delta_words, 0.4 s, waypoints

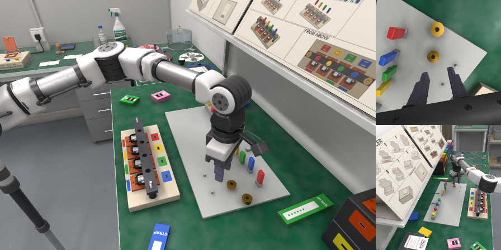R 83 443 398, 1 100 1, -54 2 -84, 35. Base. Camera 506, -1 59 80, 100 2 0

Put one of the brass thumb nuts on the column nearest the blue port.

R right 23 down 17 near 9 tipnear 1 ccw 4 B500500500
